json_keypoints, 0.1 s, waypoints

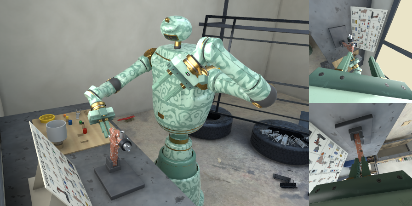R 535 148 169, 1 77 -63, -100 1 1, 8. L 439 402 435, 62 -35 -71, 70 -18 70, 52. Base. Camera 887 1039 708, -51 -77 -37, -84 54 4
{"right": {"points": [534.5, 55.1, 245.1, 548.9, 147.8, 169.1, 521.4, 148.2, 169.3]}, "left": {"points": [364.7, 444.0, 519.2, 463.6, 395.6, 459.5, 413.8, 408.4, 409.6]}, "base": [0.0, 0.0, 0.000]}

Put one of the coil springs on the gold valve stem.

{"right": {"points": [533.8, 55.3, 245.5, 545.8, 148.1, 169.7, 525.3, 148.5, 169.8]}, "left": {"points": [364.9, 444.4, 518.3, 463.7, 395.8, 458.6, 413.7, 408.3, 408.8]}, "base": [0.0, -0.1, -0.001]}
